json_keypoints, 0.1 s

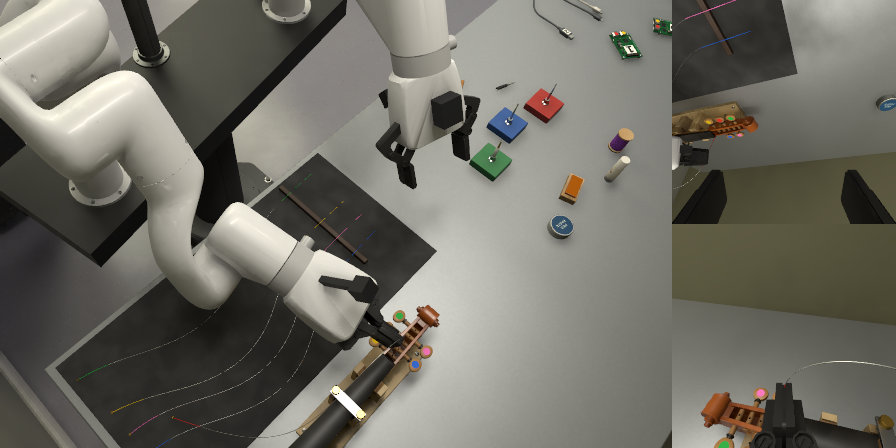R 735 -353 134, 94 8 -33, 9 -100 0, 0. L 668 -127 234, 46 -21 -87, 42 91 0, 89. Camera 768 -604 890, -22 42 -88, 83 55 5
{"right": {"points": [621.6, -362.4, 173.6, 733.7, -342.6, 134.4, 735.4, -362.5, 134.4]}, "left": {"points": [613.5, -101.8, 337.6, 691.0, -77.3, 233.8, 645.2, -176.2, 233.5]}}

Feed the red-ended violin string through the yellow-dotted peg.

{"right": {"points": [621.5, -362.4, 173.7, 733.6, -342.5, 134.5, 735.4, -362.5, 134.5]}, "left": {"points": [613.3, -101.9, 337.5, 690.9, -77.4, 233.8, 645.1, -176.3, 233.5]}}
